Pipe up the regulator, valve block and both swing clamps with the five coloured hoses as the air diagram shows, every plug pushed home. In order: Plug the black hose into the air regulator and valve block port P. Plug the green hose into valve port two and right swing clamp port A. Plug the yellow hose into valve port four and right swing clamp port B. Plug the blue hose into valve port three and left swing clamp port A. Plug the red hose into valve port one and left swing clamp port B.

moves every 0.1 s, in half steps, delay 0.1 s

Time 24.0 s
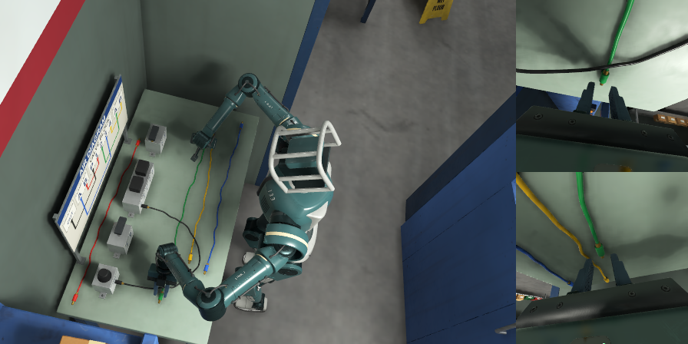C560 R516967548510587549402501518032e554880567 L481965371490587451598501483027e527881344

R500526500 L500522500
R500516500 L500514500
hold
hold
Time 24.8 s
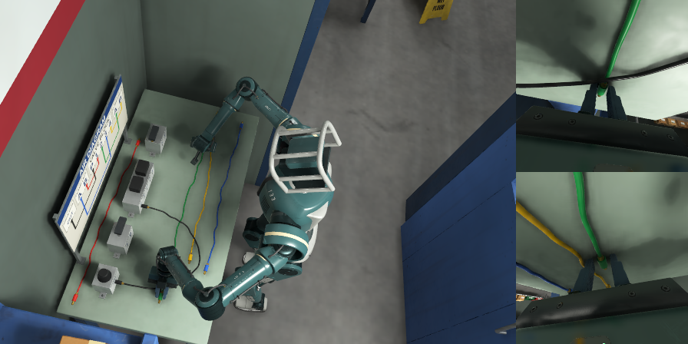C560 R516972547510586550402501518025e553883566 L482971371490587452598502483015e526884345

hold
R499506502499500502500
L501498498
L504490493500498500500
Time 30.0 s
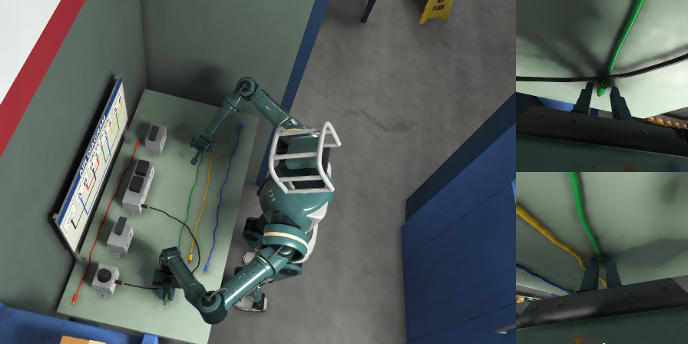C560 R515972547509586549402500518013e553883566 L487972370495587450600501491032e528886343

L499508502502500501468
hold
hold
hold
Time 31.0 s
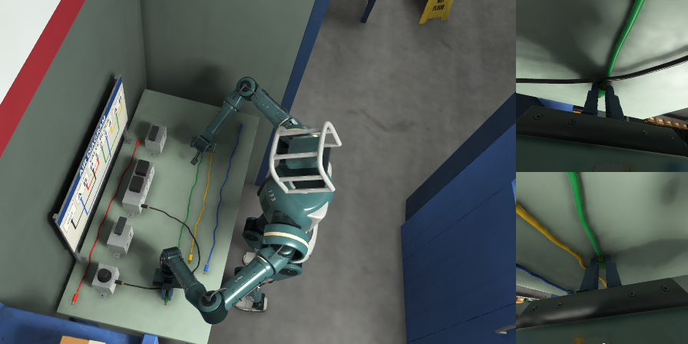C560 R516972547509586549402500518013e553883566 L487972370495587451600501491013e528887343

R490440501500488500500 L490440522500514500500e498472499
R484426500500478500500e508476502 L485428542498526499500e490466510
R477426501500470500500e517458510 L479428557498534499500e486468517
R474432501500466500500e517454507 L477434561499536497500e485472519
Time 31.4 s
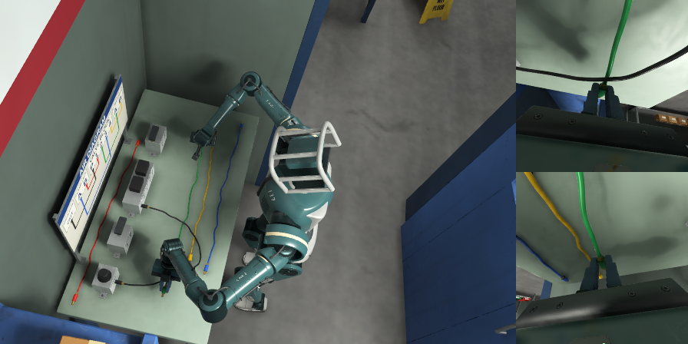C560 R513959547504587550400501506013e556878569 L484958376488587452597501478013e528881343

R472432500500464500500 L476434562501536498500e484470521
R472434500500464500500 L478434563500538500500e484470523
R472438500500466500500 L478436563500536500500e484468528
R473438499500466500500 L479440566500536500500
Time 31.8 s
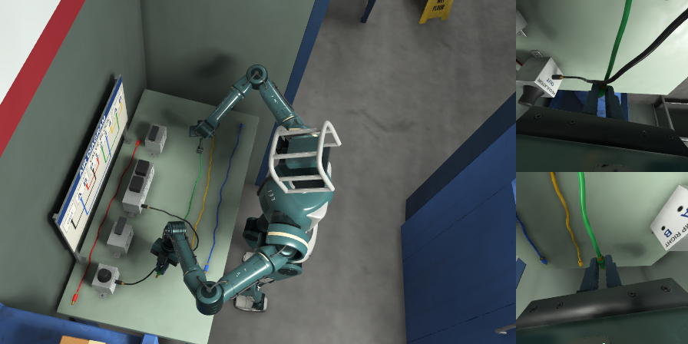C560 R507944547490587549402500479013e560869571 L480944390475587457587501451013e525875348

R474442497500464500500 L480446572500538500500
R479456497500464500500 L485456574500538500500
R479468497500464500500 L488464578500536500500
R480476495500466500500 L490472582500536500500e479482541
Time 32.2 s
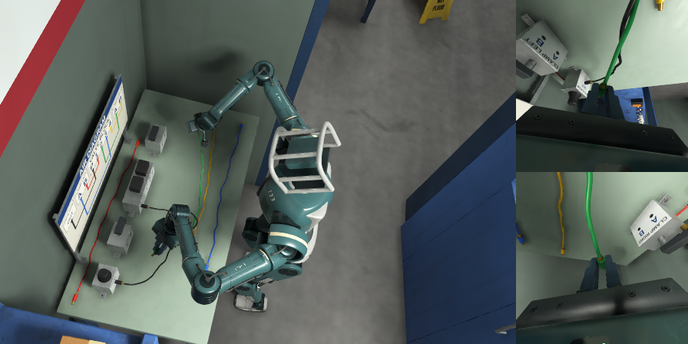C560 R501932547477587544412500453013e566865573 L476932406464587465570500428013e521869354

R482484495502466501500 L494480588500538500500e478482547
R483490493502464501500 L498490593500538500500e477488553
R486498492500464500500 L501498599500536500500e476494558
R486504492500464500500 L504506603500536500500e476500562
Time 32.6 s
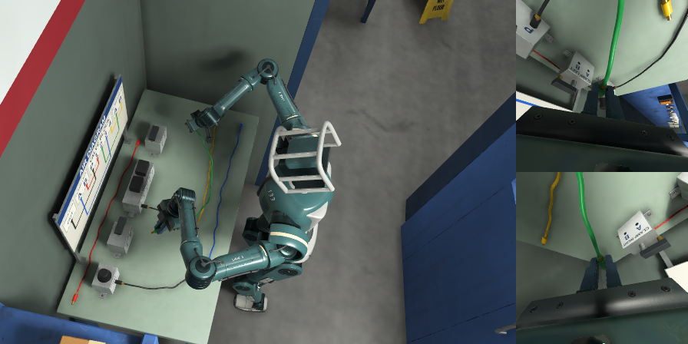C560 R497929545465586536428500431013e569864575 L475929426456586476547500411013e516866365

R486508492500464500500 L505508604500538500500e479502566
R488510493500466500500 L505508604500538500500e482502564
R488514493500466500500 L505508604503538499500e485508563
R484522491498464499500 L505512601503538499500e488510562
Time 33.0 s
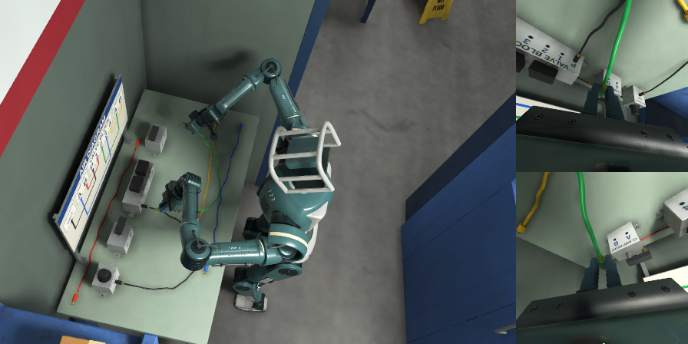C560 R494931544457586526449500414013e573865577 L477930450451587490519500402013e511866380

R481536494498464499500 L499530591500536500500
R478552494500466500500 L491550580500534500500
R473570499500474500500 L482574552502530501500
R470578499500480500500 L477584524504522500500e494546510
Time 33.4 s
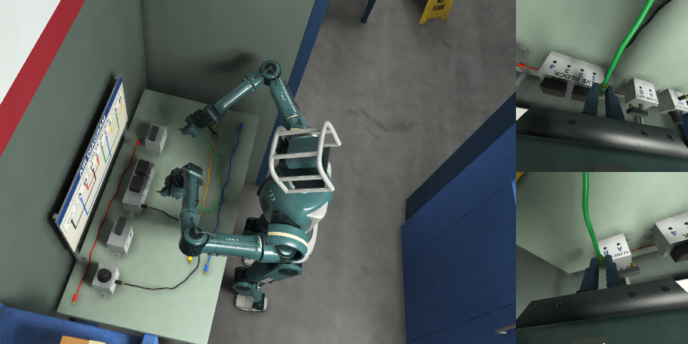C560 R490941542452587513473500404013e574869578 L476939469450587504492500400013e509870393

R477564501500486500500e475518491 L480572507503516499500
R486544501500492500500 L486550501500510500500
R493520501500496500500 L493526501
R500508500
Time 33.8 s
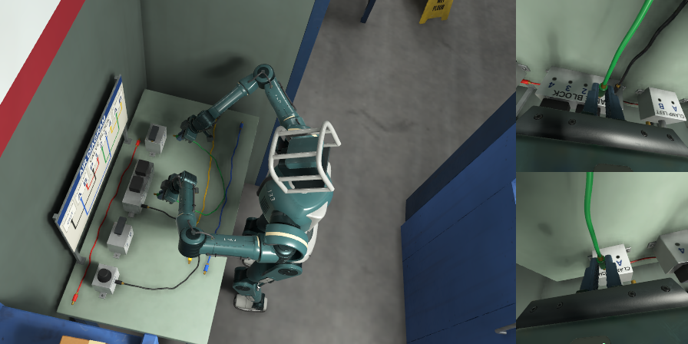C560 R485953543451587509482500402013e569874577 L472952471451587510482501402013e508879395

hold
hold
hold
hold
R491510492 L497510510
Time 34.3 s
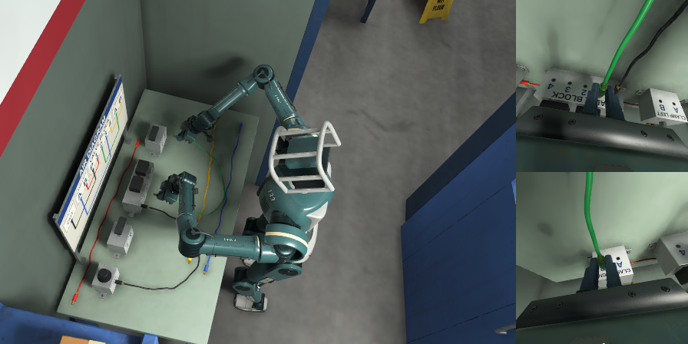C560 R486953543451587509483500402013e569874577 L472953471451587510482501402013e508879395

R482522483 L491522520
R474534476 L487536532
R470540472 L485540539502500501500
R475536475 L487534534
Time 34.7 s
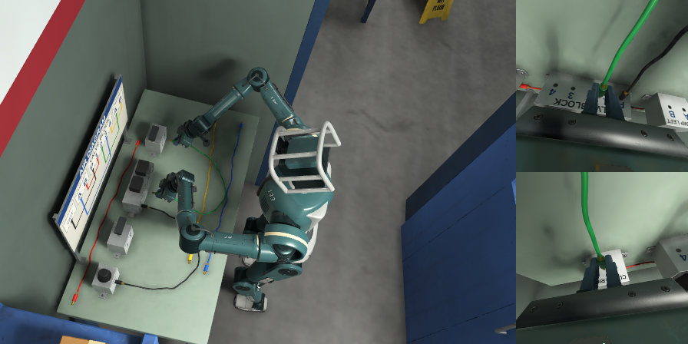C560 R481959539451587509483500402013e563876574 L470959477451587510482501402013e508883400

R481526480 L489524524
R483512493 L488512514
R484504500 L484504507
R483500502 L484500505
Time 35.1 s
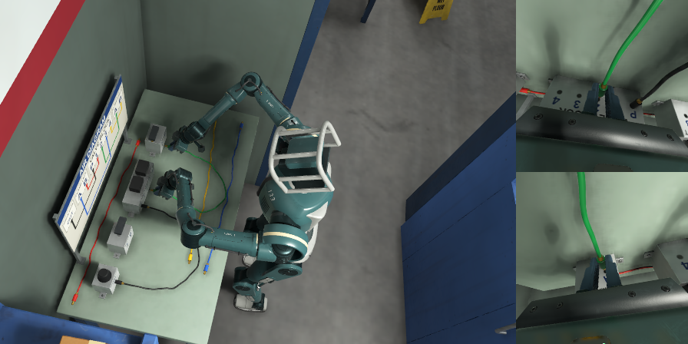C560 R477964536451587509483500402013e557879570 L467963481451586510482502402013e508888406

R485498503 L485500503
R485498503 L485498503
R485500503 L485498503
R485500503 L485500503
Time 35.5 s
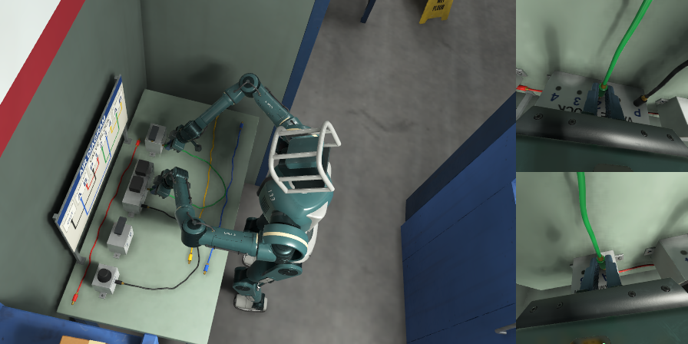C560 R473964536451587509483500402013e555880568 L464963482451587510482502402013e509889407

R482500504 L483500502
R482500504
hold
hold
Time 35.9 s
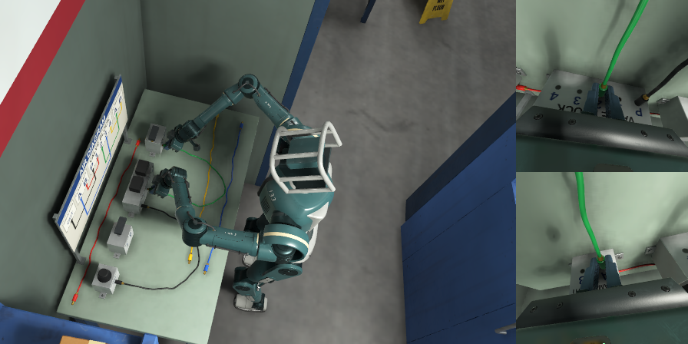C560 R472964536452587509483500402013e554880567 L463963482452587510482502402013e509889408

R479500504 L476500502
R469500506 L465500505e503496511
R461500508 L462500506
R454502508 L455500507
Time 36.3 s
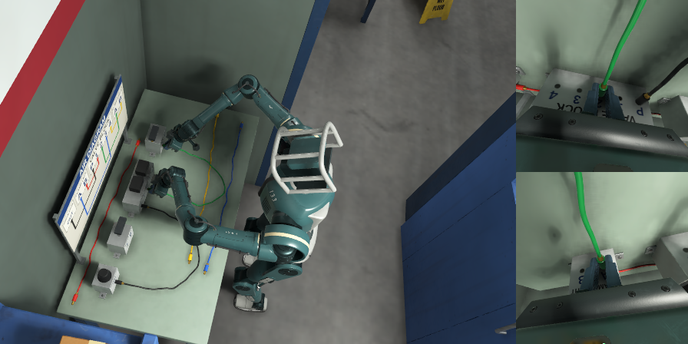C560 R471964536453588509482500402013e553880566 L462963482453588510482501402013e509889409

R457502508 L452500507503502506500
R451500509 L451500509
L454500508
R454500508 L457500508
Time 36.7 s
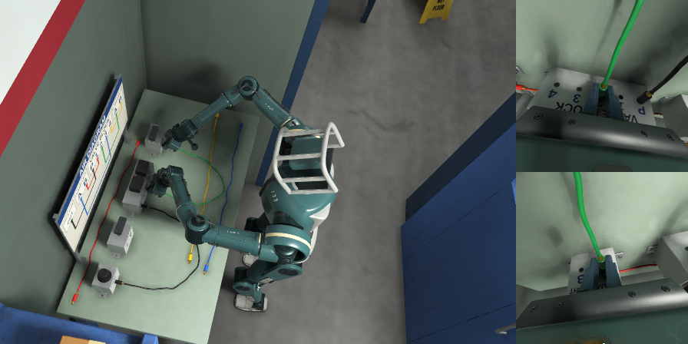C560 R471964537455589509482501402013e552880565 L461963483454588509482501402013e510890411

R467500506 L469500506
R479500504 L482500504
R490500501 L493500501
R498500499e508496507 L503500499
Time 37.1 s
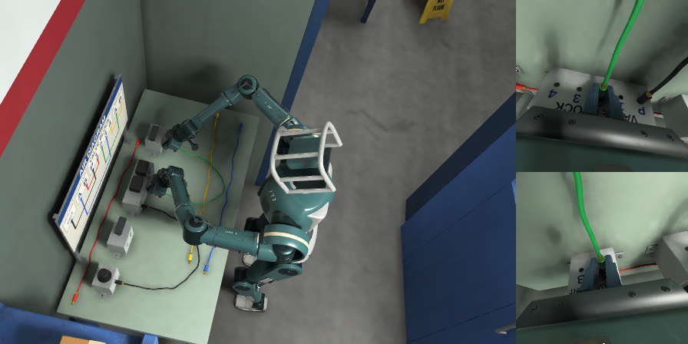C560 R471964537453588509483500402013e552880566 L461963483453587510482502402013e509890410

R500500500e502492501 L503500499
Re500498500 L503500499
R498498499501500503500
hold
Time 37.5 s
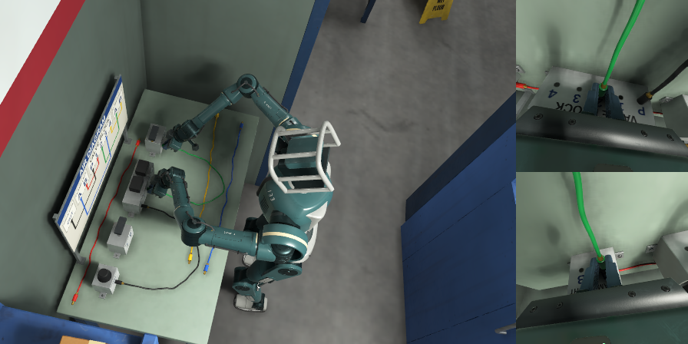C560 R471964537452587509483500402013e553879567 L461963483451586511482502402013e509889408

hold
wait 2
R501498498499500502519 L505500498500500500519
hold
R502500501
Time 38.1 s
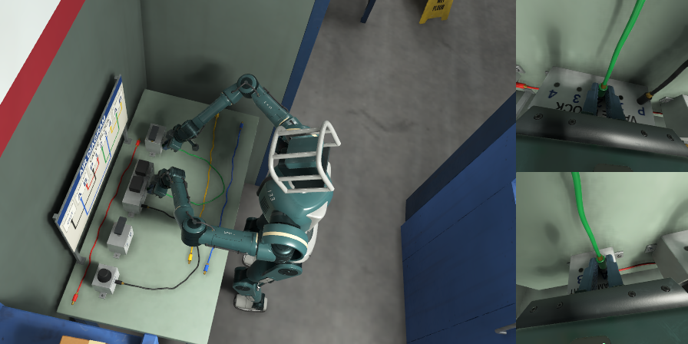C560 R471964536451587508483500402021e553879567 L461963483451586511482502402019e509889408

hold
hold
hold
R505490498 L504492500
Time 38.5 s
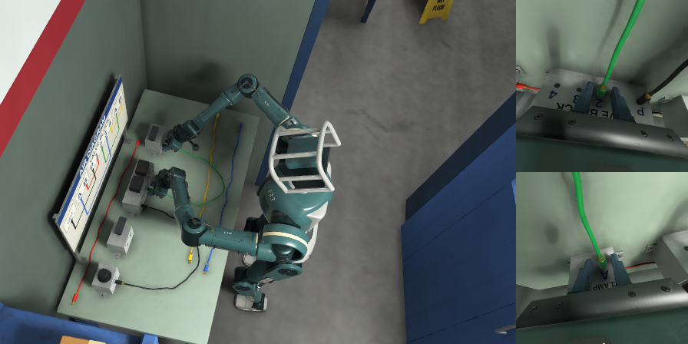C560 R471964537451587508483500402032e554879567 L462963482451586511482502402032e509889408

R515474497 L510480499
R528456504502506501500 L520464493498498499507
R542444515500514500500 L532450484498494499500e496460479
R546452528500524500500e524480514 L537452471500486500500e497458473
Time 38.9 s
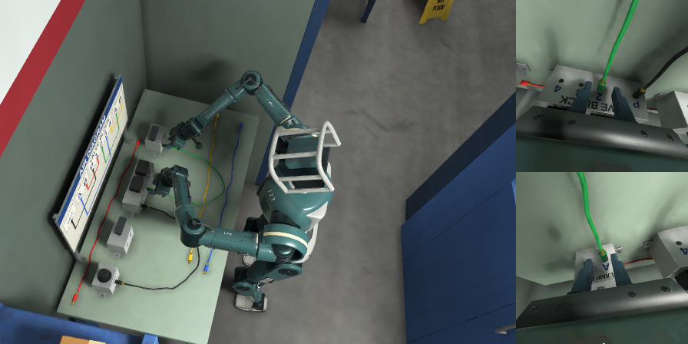C560 R475957537451586510479500402032e557877569 L465957481451587510483502402039e508886406

R540474539500532500500 L536468456500478500500
R536490546500536500500 L532484444498472499500
R532490548500536500500 L529488441498468499500
R535494548500536500500 L529494441498468499500
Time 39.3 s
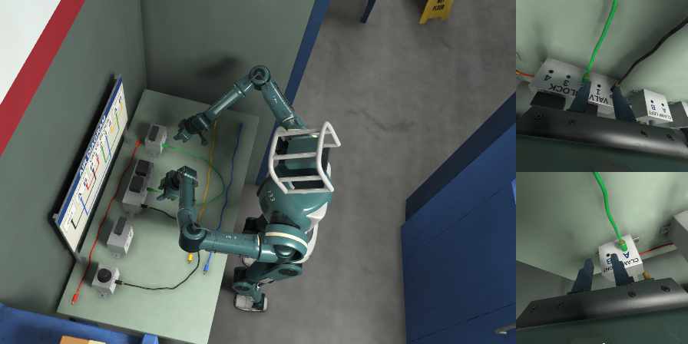C560 R484951546455586522456500410032e564873574 L472951471450587501500501400039e508879399

R534496549500538500500 L528494442500468500500
R534496549501538498500 L528496442500470500500
R536496546501536498500 L531496442498470499500e501490473
R539498545500536500500 L533498443498468499500e502488476
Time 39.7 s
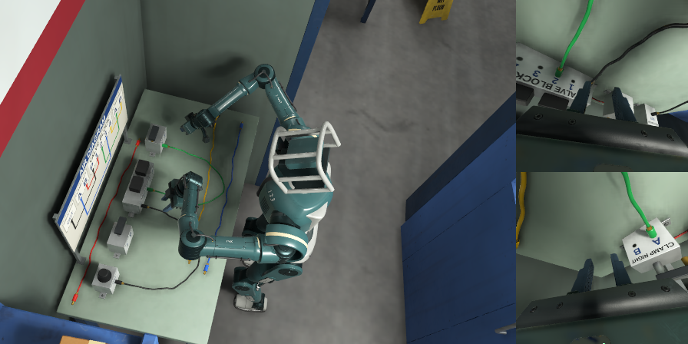C560 R492950556463587534433500426032e569874577 L479949458451587489524501403039e508878392

R540502548500538500500 L533500443498468499500
R541504546500538500500 L534504441498470499500
R540504543500536500500 L535504442500470500500
R542506544500536500500 L538506441500468500500
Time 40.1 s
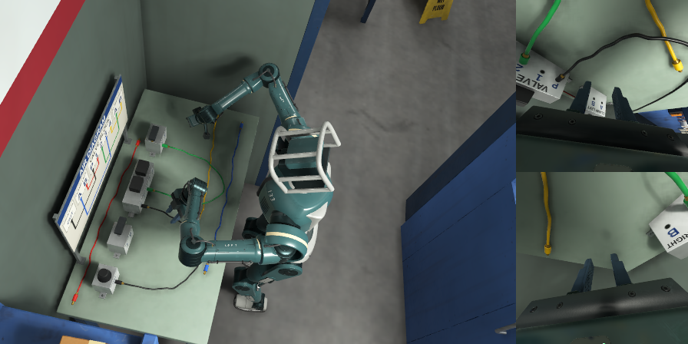C560 R501950567474587543415500448032e574874579 L486950445456587478546501411039e508877386

R543508545500538500500 L537508443500470500500
R546510544500538500500 L540512442500470500500
R547510543500536500500 L541512440500468500500
R547512543500536500500 L541512443500468500500
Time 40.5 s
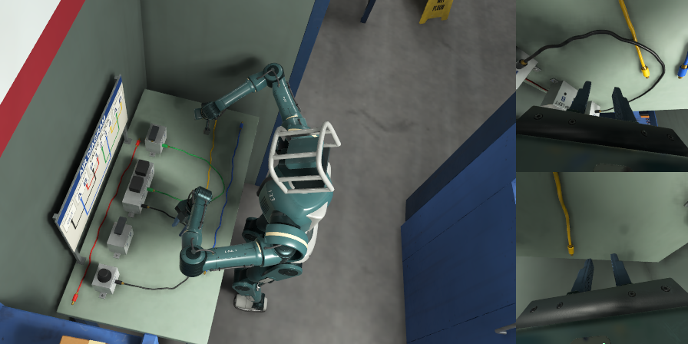C560 R511952576487587548403500474032e579876581 L494952432462587468566501425039e510879378

R545512542498538499500 L541514443500470500500e509504468
R545512542499538497500e521514507 L540514445500472500500e510504466
R545512539501534498500e526514508 L536512449500472500500
R539512533500528500500 L531510458500476500500
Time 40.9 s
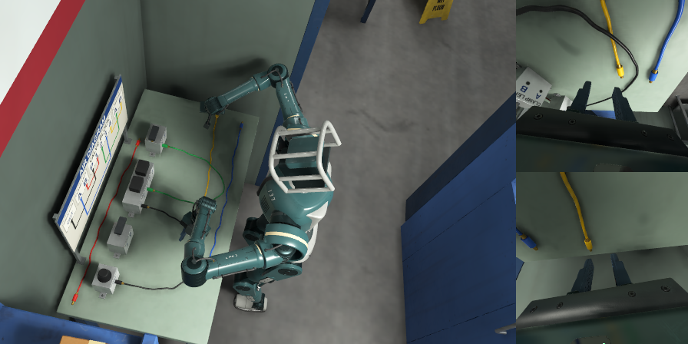C560 R521955586502587550400501502032e584878583 L503954420470587461581502441039e512881371

R526506524500522500500 L522506469500484500500
R517504514500514500500 L514504483500490500500
hold
hold
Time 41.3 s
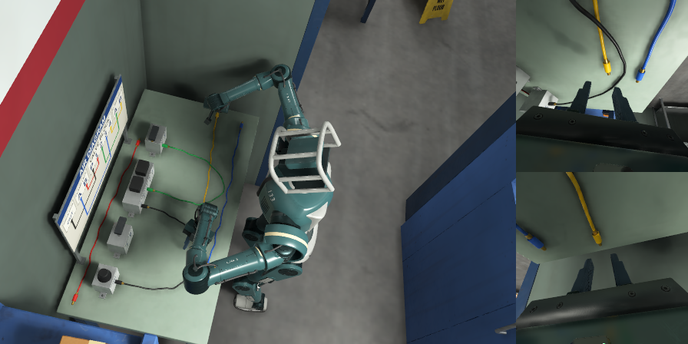C560 R526956590509587549401500516032e588880584 L507956414474587458587502451039e514883365

L500500500
hold
R500508500 L500508500499502497497
R502522501500498500500 L501520498
R502538501500494500500 L501536498
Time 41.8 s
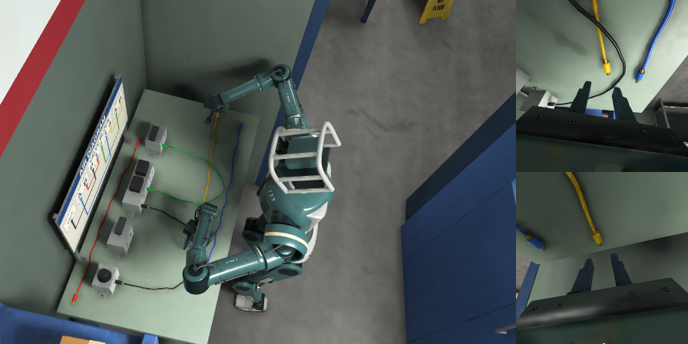C560 R526957590508587549401500516032e588880584 L507956414475587458587501451037e514883365

R503552502500492500500 L500550496
R503554502500494500500 L502554497e498524508
R502548501500496500500 L501548498
R500536500500496500500 L501536498502502501500
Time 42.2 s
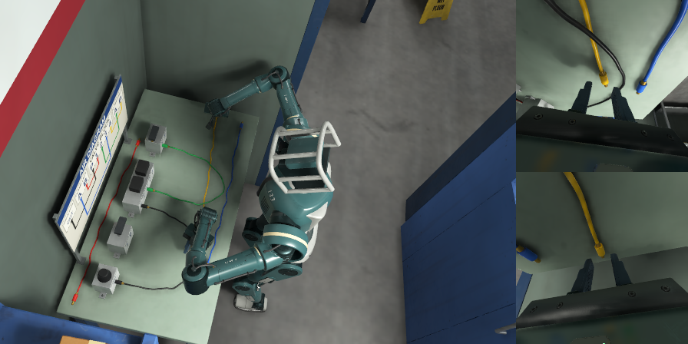C560 R527967591506587549401501512032e586882584 L508966413475587458587501450036e513888367

R500526500 L501526498
R500514500 L500516500
hold
L500506500500500500500
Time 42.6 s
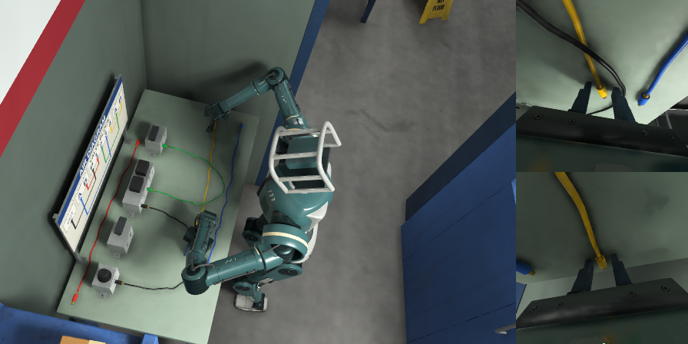C560 R527972591506587550401500510032e584884583 L508972413474587458586501450037e513891367

R500506500500500500468 L500506500500500500464
hold
hold
hold
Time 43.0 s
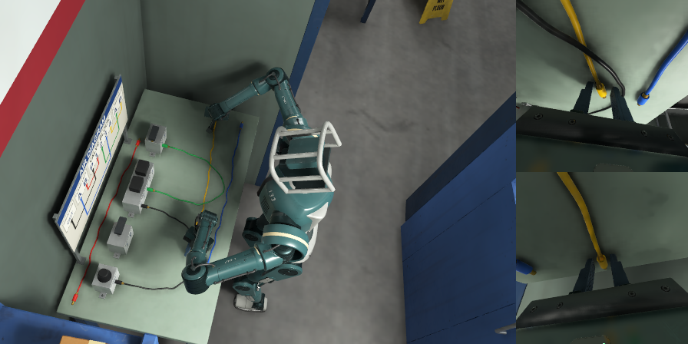C560 R528972590506586550401501510023e584884583 L508972413474587458586501450028e513892368

hold
hold
hold
hold
L496506500500500500515
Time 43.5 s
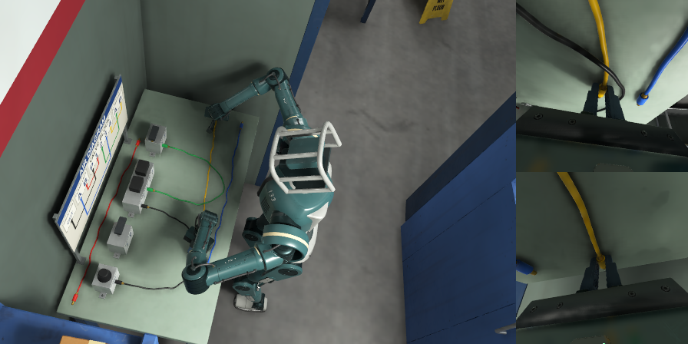C560 R528972590506586550401501510013e584884583 L508972413474587458586501450013e513892368

hold
hold
L505506496
L505502496
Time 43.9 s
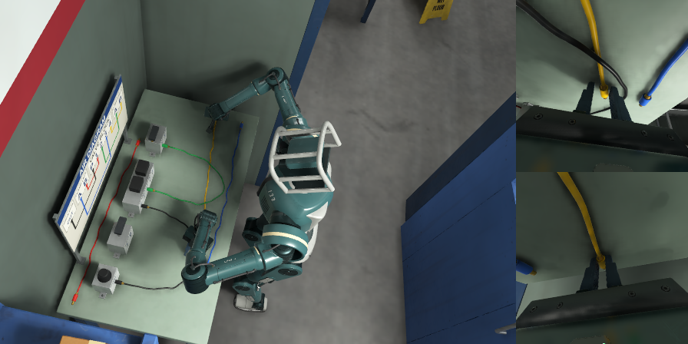C560 R528972590506586550401501511013e584884583 L507972413474587458586502450028e513892368

L505498496
L503494502
L505494512
L506500515
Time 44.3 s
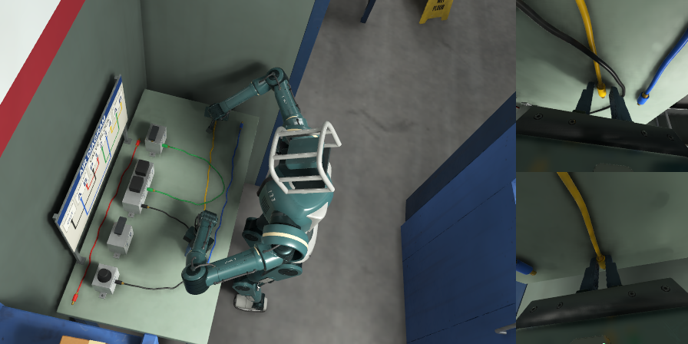C560 R528972590506586550401501511013e584884583 L508971413474587458587501450028e513891368

L502508508
L499510502
hold
hold
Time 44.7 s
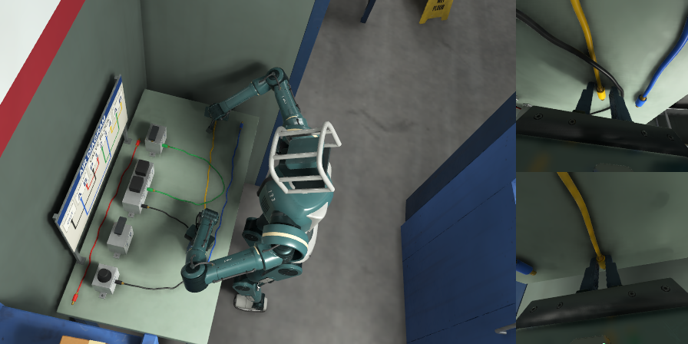C560 R528972590506586550401501510013e584884583 L509972415474587458587501450028e513892369

L500506500500500500472
hold
hold
hold
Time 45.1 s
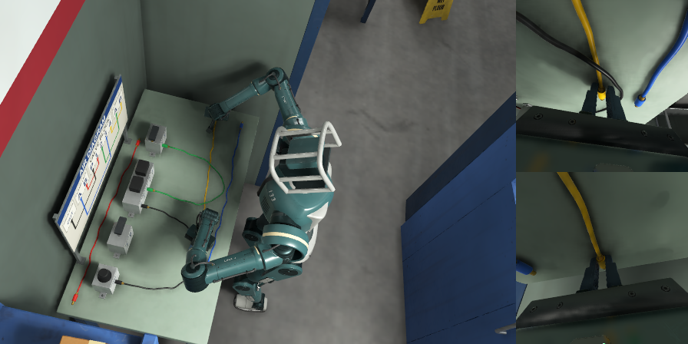C560 R528972590506586550401501510013e584884583 L509972415474587458587501450015e513892370

hold
hold
L497506501501500498512
hold
L501506498
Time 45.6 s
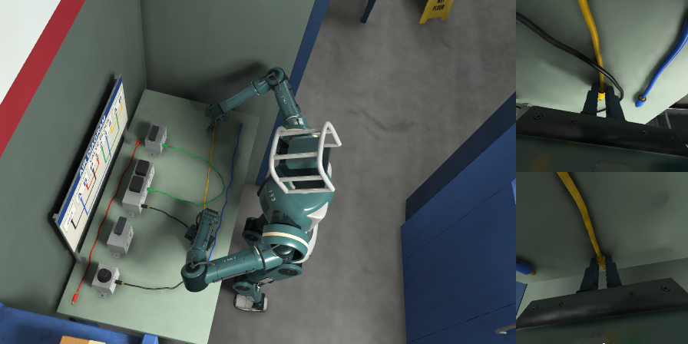C560 R528972590506586550401501510013e584884583 L509972415474587458587502450018e512892370

hold
L505502496
L505496496
L498494495
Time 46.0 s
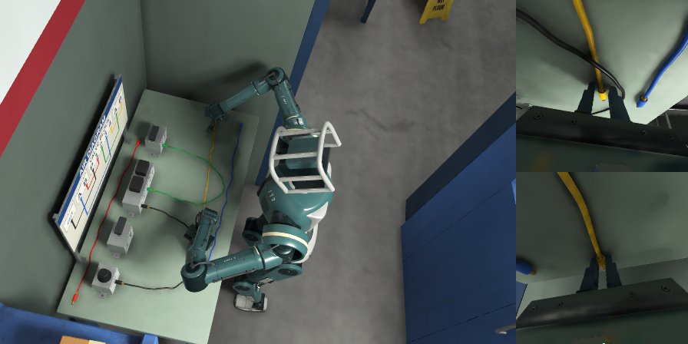C560 R528972590506586550401501510013e584884583 L509972415474587458587501450025e513892370

L491496488
L491502488
L494508494
L498510499
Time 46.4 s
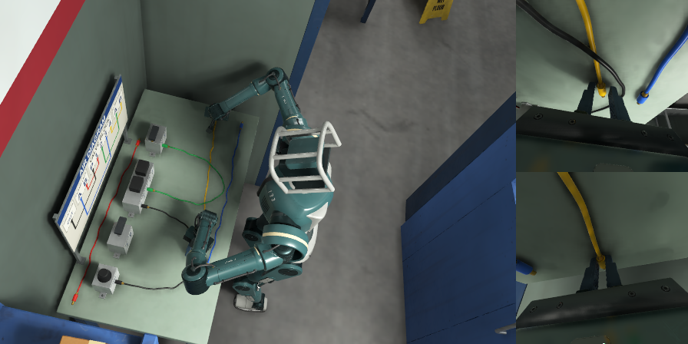C560 R528972590506586550401501510013e584884583 L508971413475587458587501450025e513892367

hold
hold
L500506500500500500475
Le498496503
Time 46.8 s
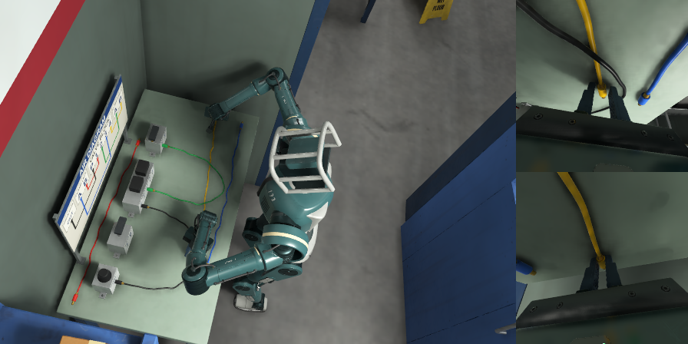C560 R528972590506586550401501510013e584884583 L508972412474587458587501450025e513892367

hold
hold
hold
hold
R497484501 L497488501
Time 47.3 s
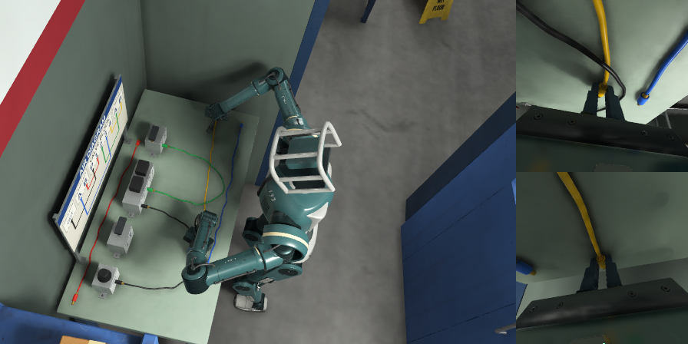C560 R528972590506586550401501510013e584884583 L508972412475587458587501450013e513891368

R496462500500498500500 L495468504500502500500
R485436494500488500500 L487446515500508500500
R473422487500474500500 L476432530500516500500
R464422482500468500500e509490500 L466428543500524500500e490452522
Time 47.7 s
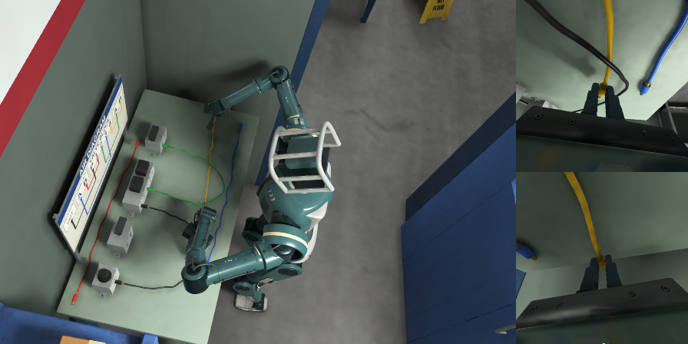C560 R525962589502587550400500503013e587882584 L506963415473587459584501446013e513888367

R461426480500466500500e509480500 L459430552498528499500
R459428479500462500500e509472500 L455430555498528499500
R459426479500462500500 L455430555500528500500
R460428477500464500500 L457432556500530500500
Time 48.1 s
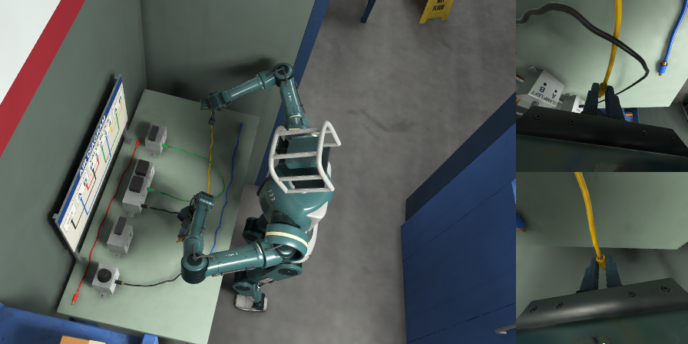C560 R516945585488587548403500476013e590878584 L497947426465587465571500430013e511878372

R461436476500464500500 L458436559500532500500
R463446472500462500500 L460444567500532500500
R466460467500462500500 L465454574500532500500e495472545
R470474464500464500500 L472464578500534500500e496476548
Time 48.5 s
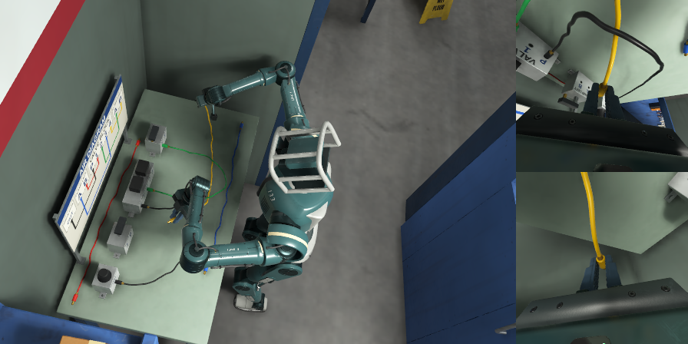C560 R508932579475587543414500449013e590874584 L488934440458587474553500415013e510870379

R472482461500464500500 L477474581500534500500e496486548
R474492457500464500500 L484486585500532500500e495496553
R475500456500464500500 L489494588502532501500e496500555
R476506454500464500500 L492502592502534501500e498504556
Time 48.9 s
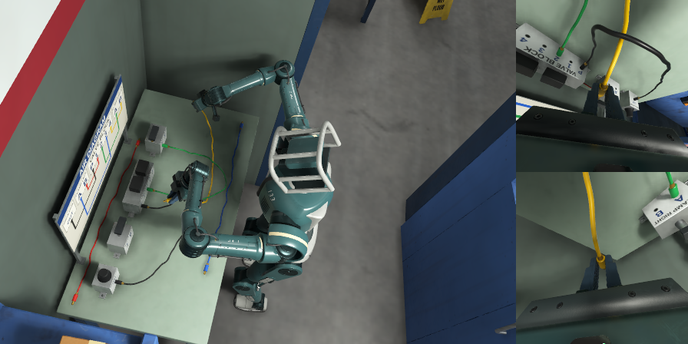C560 R501929570464587535431500428013e588873584 L484929459453587485529500404013e509867391

R478508453500462500500 L493508593500534500500e499510562
R478514453500462500500 L495514594500534500500e502512561
R477522455500464500500 L494518591502534501500
R474536457498464499500 L489540576503530499500
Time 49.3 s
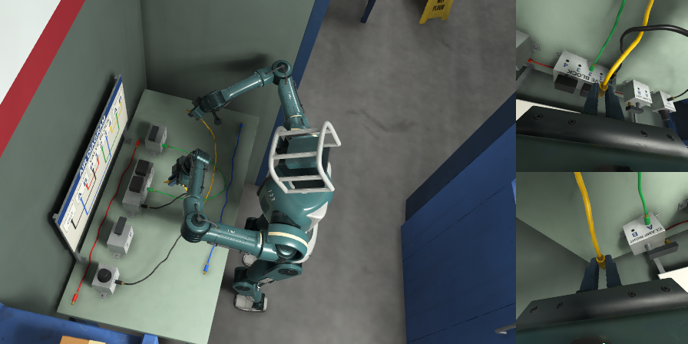C560 R496931560456587523454501411013e586873583 L482931479450587498504500400013e509869404

R470552464498464499500 L483562559503526499500
R469572478500470500500 L478576536503522499500
R472582493500478500500 L478578515503514499500e498544508
R479570500500486500500 L482562504503508499500e498532499
